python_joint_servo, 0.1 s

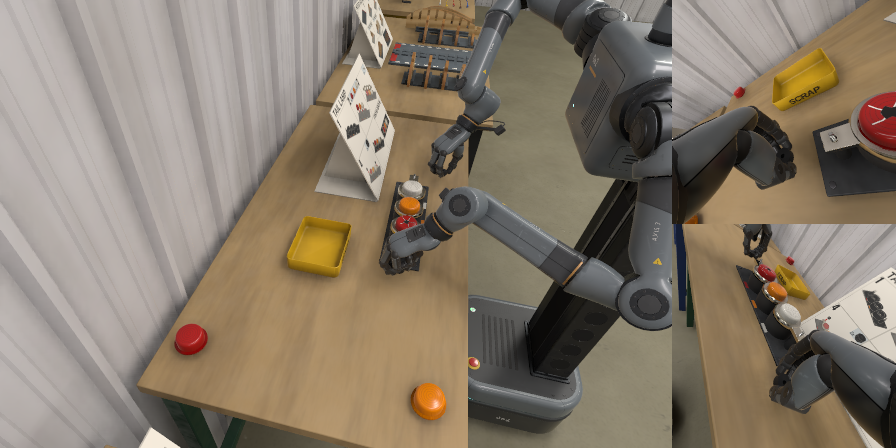R joints 85 74 -115 130 -151 29 -110, 387 -122 49, 0 0 -100, 76 64 0, 17, tips 20 29 123, 25 62 124, 6 63 125, -14 43 57. L joints -11 40 -20 125 3 -74 55, 469 297 48, 0 0 -100, -94 -33 0, 18, tips 17 -30 123, 25 -63 124, 6 -64 124, -13 -42 57. Torso joints 704. Base. Camera 487 961 767, 15 -72 -68, -97 -23 3
right.servo_j([1.492, 1.292, -2.001, 2.265, -2.631, 0.508, -1.924])
right.gripper.move(0.017)
right.move_thumb(0.020, 0.029, 0.123)
right.move_index(0.025, 0.062, 0.124)
right.move_middle(0.006, 0.063, 0.125)
right.move_ring(-0.014, 0.043, 0.057)
left.servo_j([-0.185, 0.706, -0.352, 2.176, 0.058, -1.290, 0.956])
left.gripper.move(0.018)
left.move_thumb(0.017, -0.030, 0.123)
left.move_index(0.025, -0.063, 0.124)
left.move_middle(0.006, -0.064, 0.124)
left.move_ring(-0.013, -0.042, 0.057)
torso.move(0.704)
base.move(0.000, 0.000, 0.000)

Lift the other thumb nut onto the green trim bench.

right.servo_j([1.359, 1.309, -1.932, 2.246, -2.688, 0.498, -1.968])
right.gripper.move(0.002)
right.move_thumb(0.021, 0.040, 0.120)
right.move_index(0.025, 0.058, 0.123)
right.move_middle(0.006, 0.054, 0.121)
right.move_ring(-0.013, 0.043, 0.057)
left.servo_j([-0.211, 0.725, -0.363, 2.134, 0.065, -1.181, 0.913])
left.gripper.move(0.003)
left.move_thumb(0.018, -0.041, 0.120)
left.move_index(0.024, -0.057, 0.122)
left.move_middle(0.006, -0.059, 0.122)
left.move_ring(-0.013, -0.041, 0.058)
torso.move(0.702)
